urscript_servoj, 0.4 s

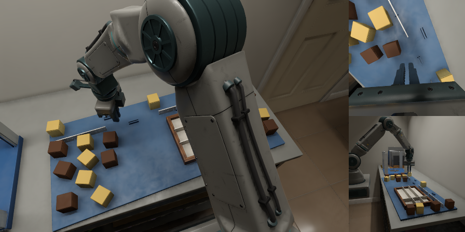R joints -9 39 18 97 -16 47 -35, 563 197 127, 1 -1 -100, 93 -36 1, 9. Torso joints 536. Base. Camera 130 134 696, 54 -18 -82, -31 -95 1
servoj([-0.1508, 0.6740, 0.3155, 1.6847, -0.2785, 0.8239, -0.6110])
rq_move(235)
set_torso([0.536])
set_base([0.000, 0.000, 0.0000])

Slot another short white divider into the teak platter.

servoj([-0.2890, 0.8397, 0.3703, 1.4063, -0.3444, 0.9597, -0.7225])
rq_move(233)
set_base([0.000, 0.000, -0.0001])
